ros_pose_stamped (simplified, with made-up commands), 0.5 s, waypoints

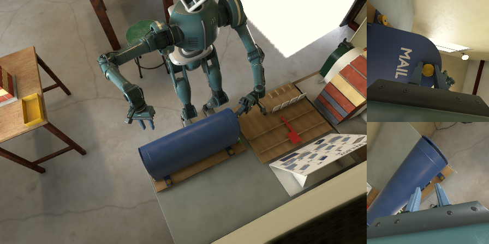R 473 -473 1067, 29 0 -96, -53 -83 -16, 36. L 560 -25 953, 37 -93 0, 0 0 100, 25. Base. Camera 1036 -450 2023, -47 13 -87, 41 91 -9
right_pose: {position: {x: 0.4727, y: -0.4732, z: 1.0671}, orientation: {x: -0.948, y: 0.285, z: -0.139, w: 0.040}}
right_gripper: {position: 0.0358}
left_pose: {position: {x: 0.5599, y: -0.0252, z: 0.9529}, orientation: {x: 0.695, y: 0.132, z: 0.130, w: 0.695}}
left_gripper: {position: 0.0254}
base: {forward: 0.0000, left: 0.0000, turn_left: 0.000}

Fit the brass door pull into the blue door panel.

left_pose: {position: {x: 0.5595, y: -0.0292, z: 0.9529}, orientation: {x: 0.695, y: 0.132, z: 0.130, w: 0.695}}
left_gripper: {position: 0.0404}
base: {forward: 0.0000, left: -0.0001, turn_left: 0.000}
